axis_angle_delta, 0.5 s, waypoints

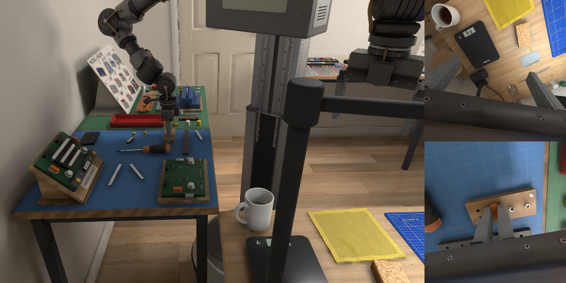R 177 -326 28, 0 0 -100, -77 -64 0, 10. L 398 412 363, 0 0 -100, 0 100 0, 110. Camera 998 479 590, -72 -51 -47, -59 81 2

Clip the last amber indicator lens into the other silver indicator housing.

right position: 0.6 0.7 3.6; gripper: 0.0
left position: 0.0 0.0 0.0
